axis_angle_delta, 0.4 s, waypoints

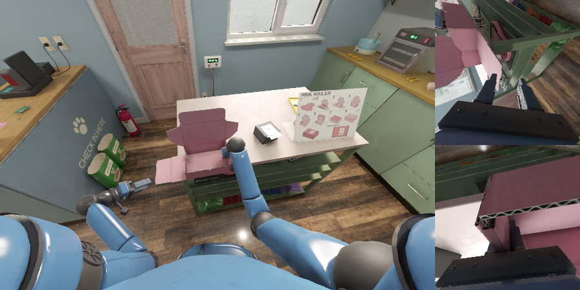R 593 -60 884, 41 8 -91, -19 98 0, 13. L 428 363 867, 62 -60 -50, -11 56 -82, 46. Base. Head 0 50. Camera 107 0 1558, 64 0 -77, 0 -100 0

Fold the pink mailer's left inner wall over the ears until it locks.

right position: 0.0 0.0 0.0; rotation: -0.51 -0.76 -0.41 0.4; gripper: 0.6
left position: 0.1 0.6 -4.4; rotation: 0.61 -0.47 0.64 1.0
base: 0.0 0.0 0.0
head: 0.1 0.0
